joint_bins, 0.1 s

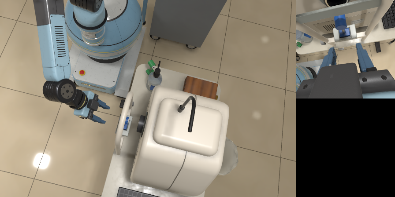R joints 7 20 24 102 36 55 -95, 748 260 311, 0 62 -79, 100 -1 0, 49. Camera 997 399 1355, -32 2 -95, -23 97 9

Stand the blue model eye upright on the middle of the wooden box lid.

124 129 129 127 127 125 131 134
